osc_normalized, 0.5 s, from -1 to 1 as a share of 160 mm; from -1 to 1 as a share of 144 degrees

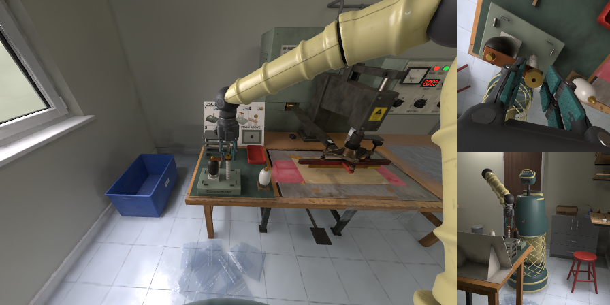R 677 34 191, -1 -1 -100, 18 -98 1, 35. Head 3 34. Camera 139 4 571, 82 4 -57, 5 -100 0

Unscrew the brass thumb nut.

[-0.006, -0.002, 0.002, 0.001, -0.003, -0.426, 0.38, 0.000, 0.000]
